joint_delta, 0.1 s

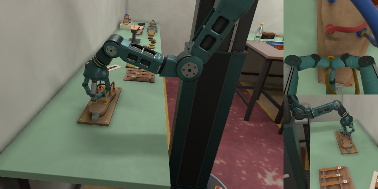R joints 93 16 91 -13 -66 -156, 39 -471 45, 5 -8 -100, 43 90 -6, 5, tips 0 -11 138, 8 5 137, -10 6 138. Torso joints 711. Base. Camera 757 -250 458, -89 -4 -46, -8 100 6

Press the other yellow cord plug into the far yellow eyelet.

R500500497500504502507t500491498i508504497m495503496 B500500500
